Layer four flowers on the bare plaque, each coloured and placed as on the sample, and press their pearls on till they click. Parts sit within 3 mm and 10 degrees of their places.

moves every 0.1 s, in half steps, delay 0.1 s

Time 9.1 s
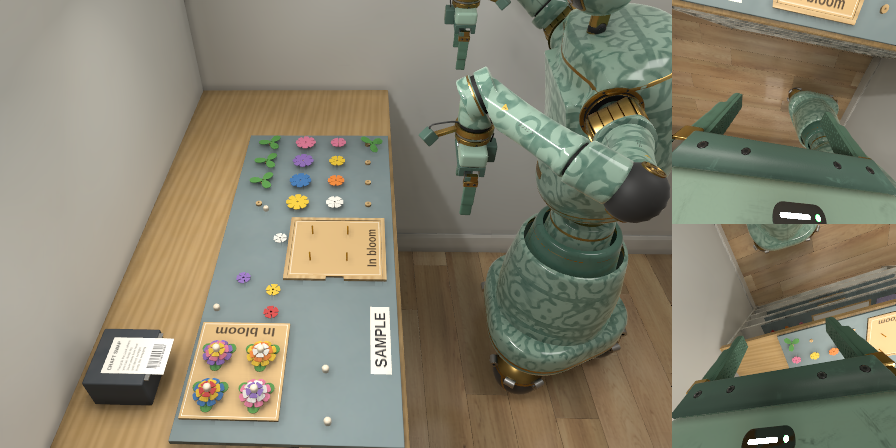C543 R574657568500600499489499401110e595614636 L558675459499600500510500599110e611636410

hold
B501503497
B505512488
R500500498 L500500498 B510523477
B515533466
B519542457
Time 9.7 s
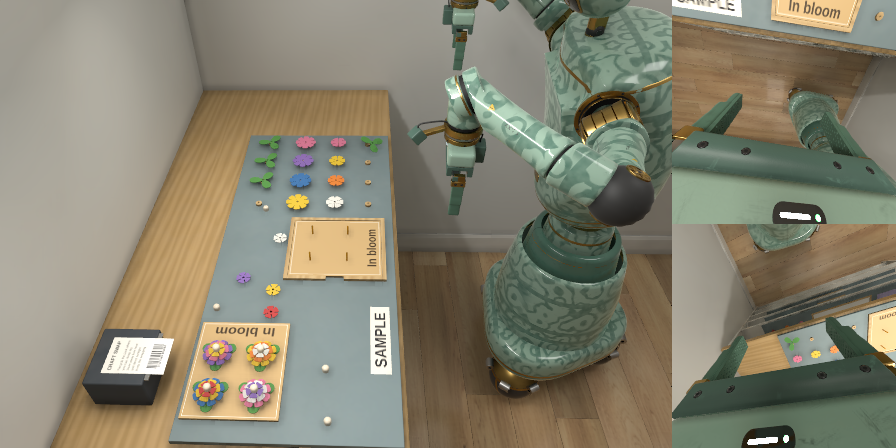C543 R572657566500600499485499401110e596614634 L551675458499600500515500599110e604636408

B523548450
B525552445
B525554444
B525553445
R502498500 B523549449
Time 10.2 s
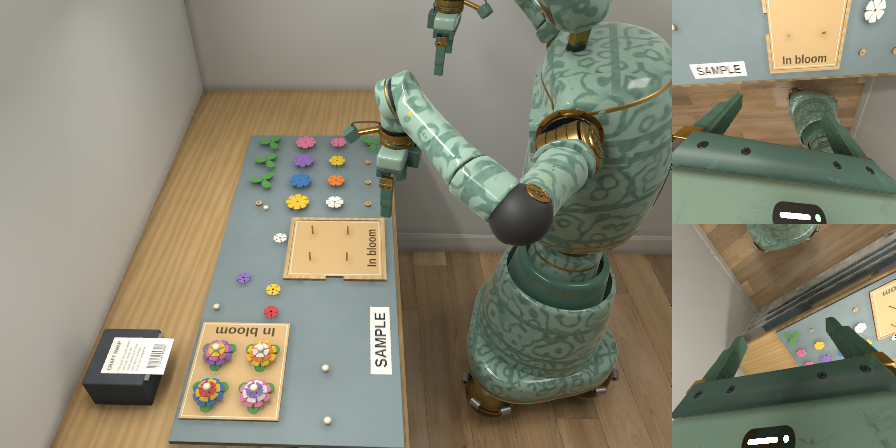C543 R562657560500600499466499406110e599614623 L521675458499600500534500594110e565636399

B520543456
B516534465
B510523476
B505512488
hold
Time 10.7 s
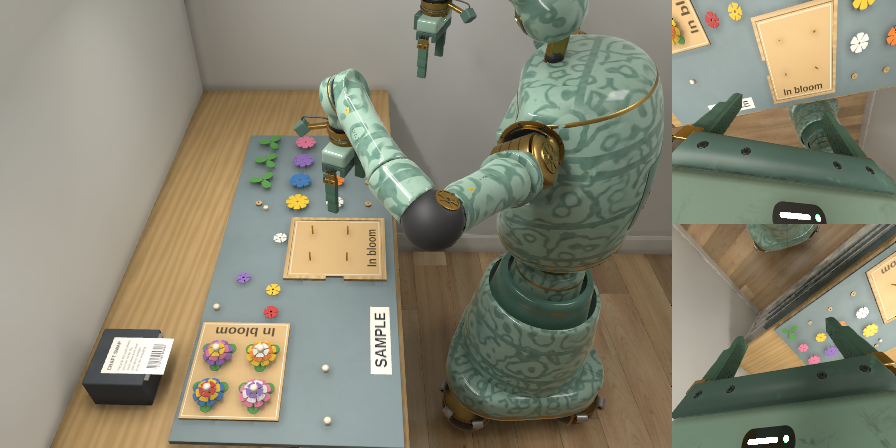C543 R555657558500600499454499411110e600614614 L501675462500600500546500589110e533636398

hold
hold
hold
R516510521500508500500 L504508524500500502460
R534522546500518500500 L510518551502498504460e476492528
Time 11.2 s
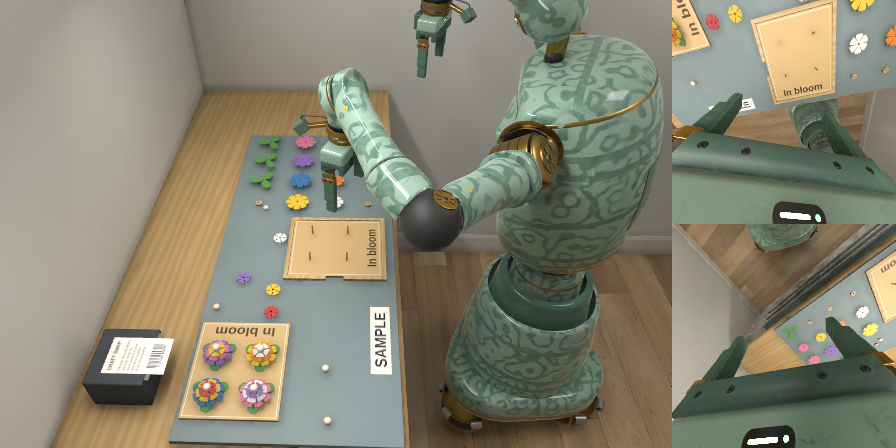C543 R555658558500600499453499412110e600614613 L501675463499600500546500589110e532636398

R547532569500524500500 L514524577502498506460e465488543
R554538578500528500500 L515530589502498506460
R558542580500528498500 L515534595504498506463
R561542582502528498500 L516534597505496508500
R561540584502528498500 L516534597505496508500
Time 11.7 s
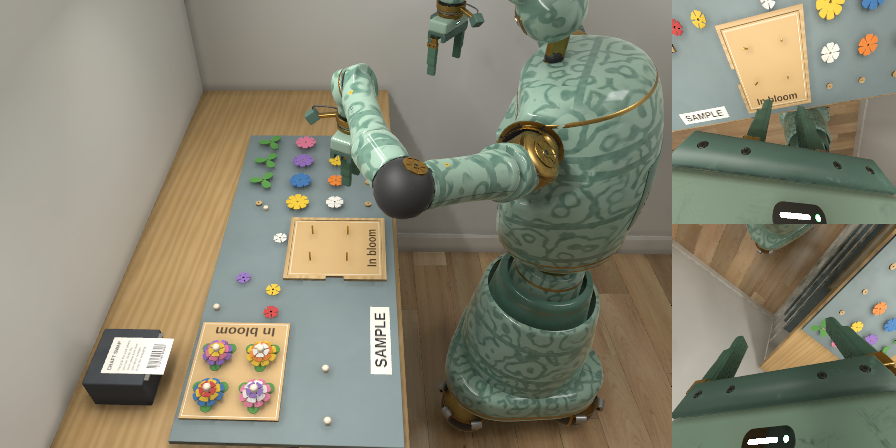C543 R568668577500600499434499425110e616622627 L504684485495600502544501590033e523632410

R559540582500528500500 L516532597505498508500
R556540578500528500500 L516534597504498506500
R552536572502528498500 L516534597504498506500
R543528561502526498500 L516534597507498508500
R534522546502522500500 L515534595507498508500
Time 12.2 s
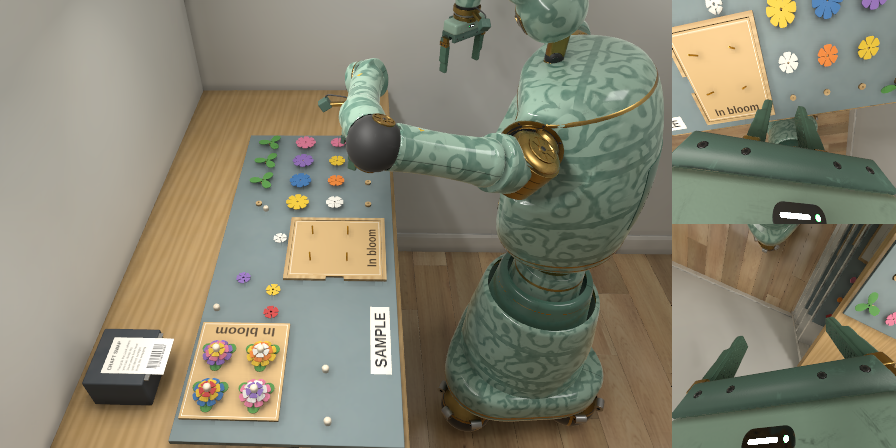C543 R582678596500600499418499443110e641635636 L508692508489599503542502591033e513628434

R525514532502516500500 L514534597505498508500
R514508519502510500500 L514534597505498508500
R507504508 L514534597504498506500
R502500502 L514534597504498506500
L514534597505498508500
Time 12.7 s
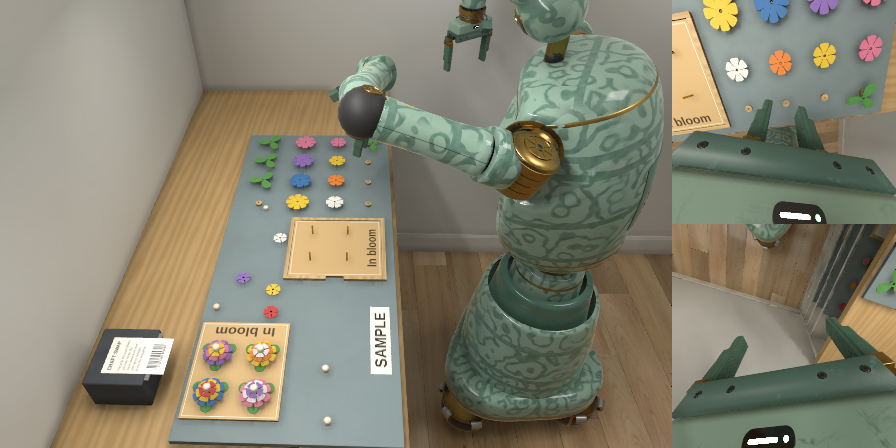C543 R587681604500600500411500454110e650640636 L512703537483598506540501591033e510630461

L516534597507496508500
L514534597507498508500
L514534597505498508500
L513532593505498508500
L513528585505498508500
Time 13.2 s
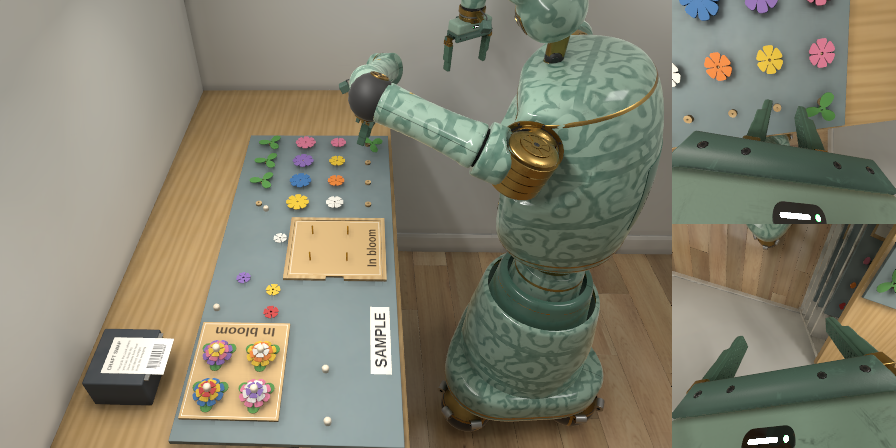C543 R587681604500600500411500454110e650640636 L516712563477597508538501592033e515637487

L512524571505498508500
L508518556504498506500
L505512538504500504500
L502506522504500504500
L501502510
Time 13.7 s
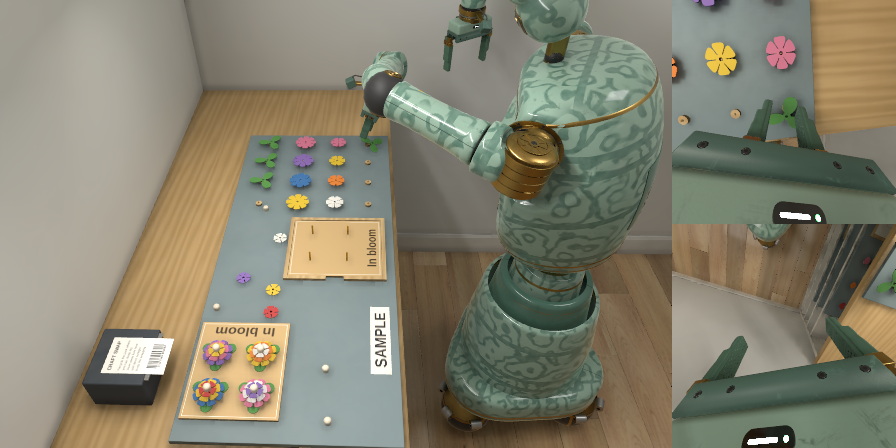C543 R587681604500600500411500454110e650640636 L518718578473596511537500593033e523645502

hold
L500500500500500500500
hold
hold
L502498498
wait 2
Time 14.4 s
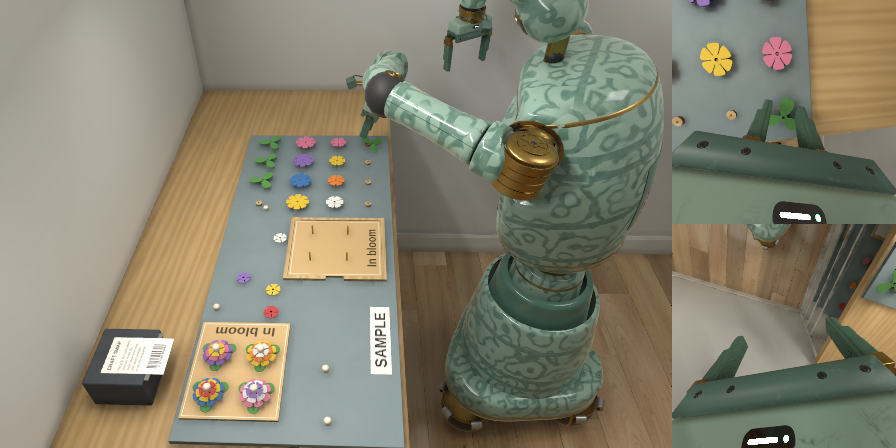C543 R587681604500600500411500454110e650640636 L518718579473595511537500593033e524645503

hold
hold
hold
R502498498
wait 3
L502510504
L504522506502500502500
L504522506
L504516506
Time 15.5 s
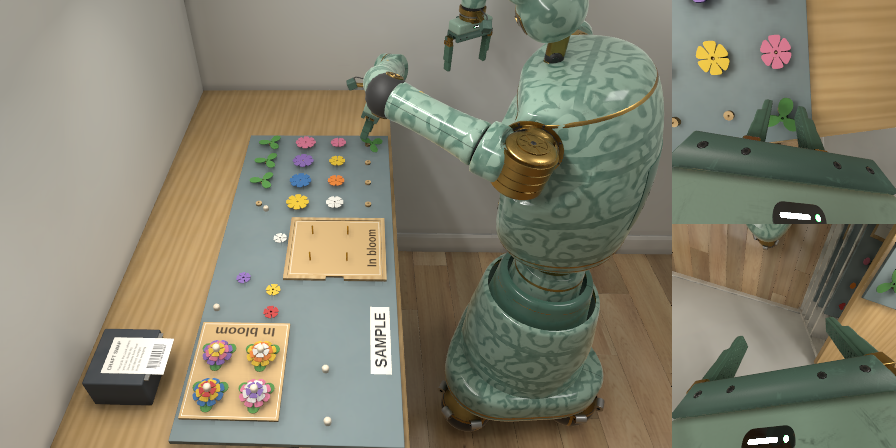C543 R587681604500600500411500454110e650640636 L518720580472595512537499593033e524647504

L500516504500502502500
L496518502
L496512500
L498506500
hold
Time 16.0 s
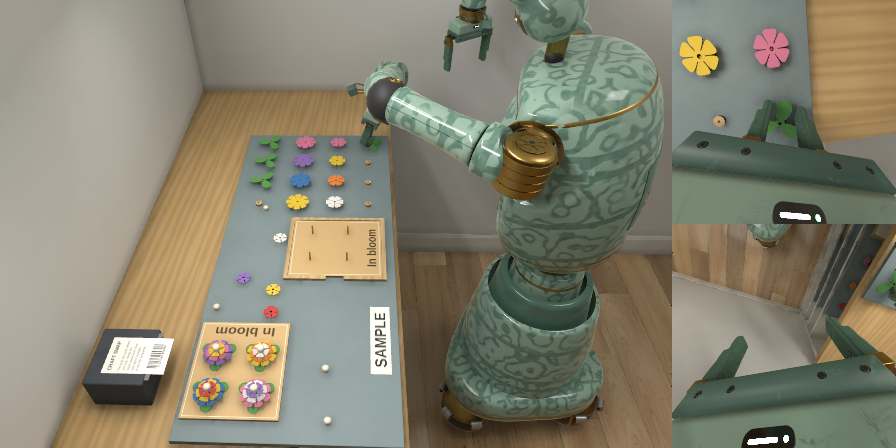C543 R587681604500600500411500454110e650640636 L518725581471595512537499593033e525650505

hold
L500500500500500500485
hold
hold
hold
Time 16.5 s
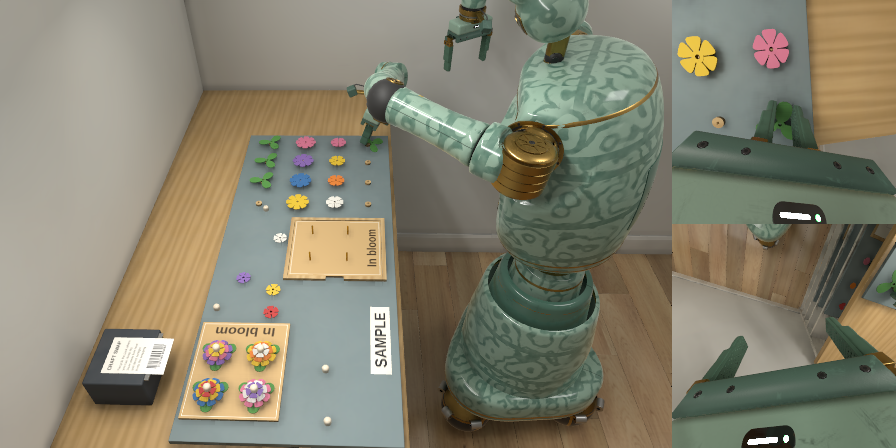C543 R587681604500600500411500454110e650640636 L518726581471595512537499593022e525650505

L502496498500500500496
L502484498
L498468494502498500500
L488454469500496498500
L473448440498494494500
R500498498 L464462419497492492500e458456427
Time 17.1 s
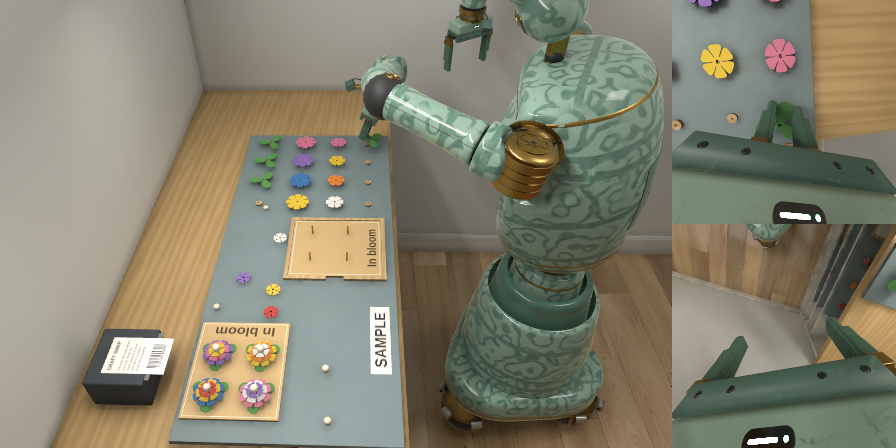C543 R587681604500600500411500454110e650640636 L516718576472595512536499593022e523646502

L461482409497490490500
L458494403497490490500
L458500403497490490500
L458500403497488490500
L458500403495488490500
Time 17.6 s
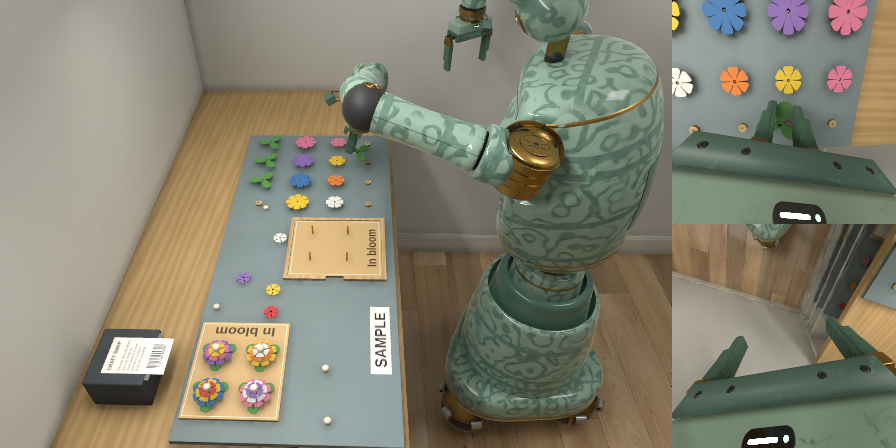C543 R587681604500600500411500454110e650640636 L505715552479597509527497596022e512639480

L458500405495490490500
L458500403497490490500
L458500403497490490500
L458500403497490492500
L458500405497490492500
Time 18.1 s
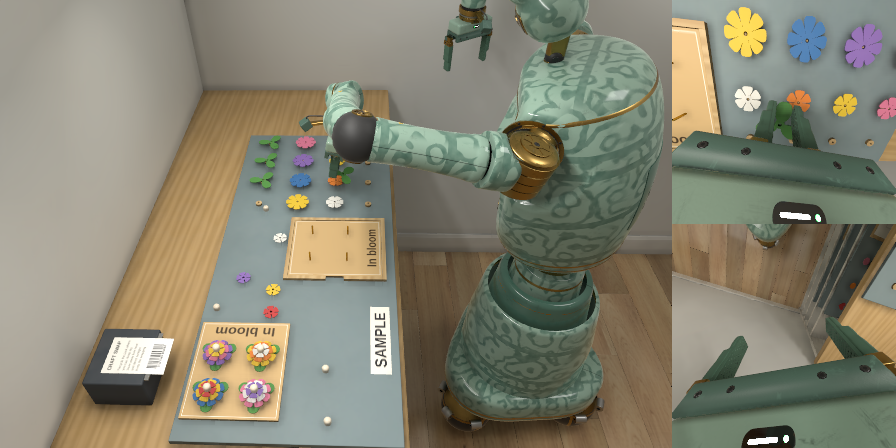C543 R587681604500600500411500454110e650640636 L493714527486599505518497598022e507639456

L459500407497490490500
L459500407495490490500
L459500407495490492500
L461502411497490492500
L466506418497490492500
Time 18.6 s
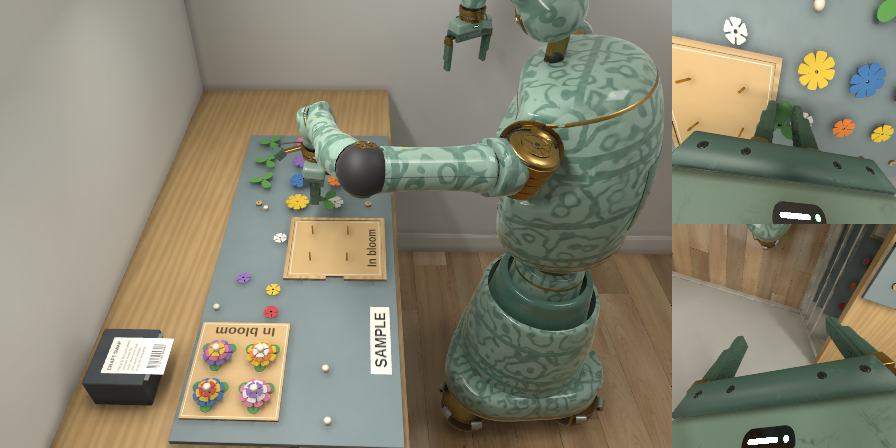C543 R587681604500600500411500454110e650640636 L483714504493600502509499600022e509642435

L471512432497490492500
L478514448497492492500
L485510465
L492506481500498498500
hold
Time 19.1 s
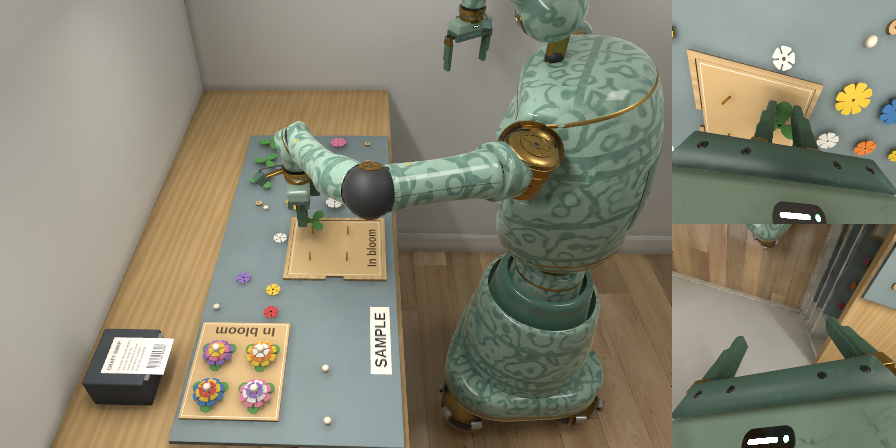C543 R587681604500600500411500454110e650640636 L475717487500600500502500600022e511645425

L500500498500498500500
hold
hold
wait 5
L500504502
L498510502502500500500
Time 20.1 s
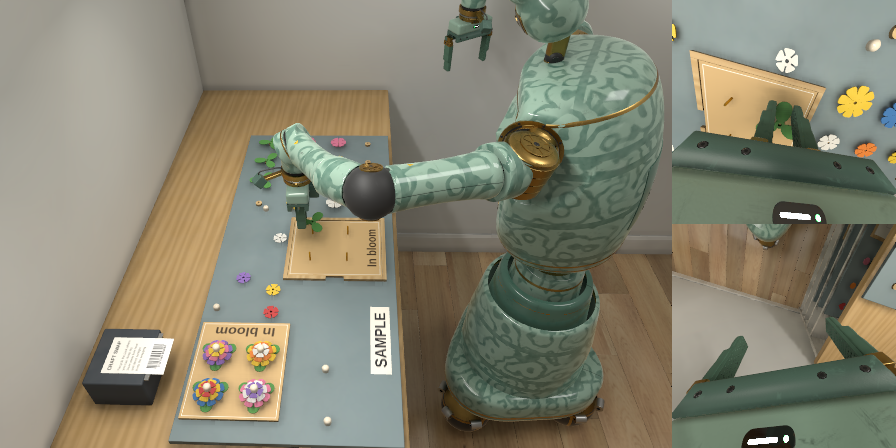C543 R587681604500600500411500454110e650640636 L475718486500600500501500600022e511645424

L498508502
L498504500502500502500
L500504502502500502500
L500506500
L500510500
